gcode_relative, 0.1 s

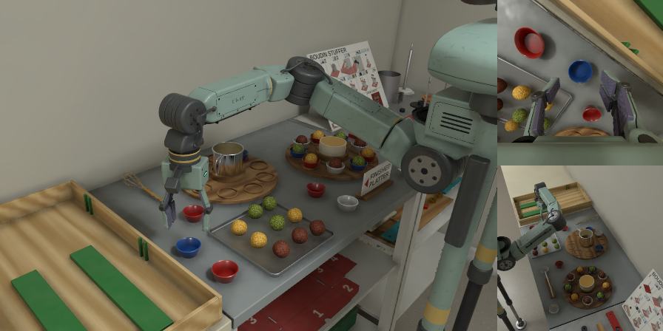R 562 414 907, 0 0 -100, 84 54 0, 70. Base. Camera -85 892 1445, 62 -64 -45, -71 -71 2

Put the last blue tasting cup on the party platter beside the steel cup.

G91 G1 X-0.1 Y0.1 Z-5.5
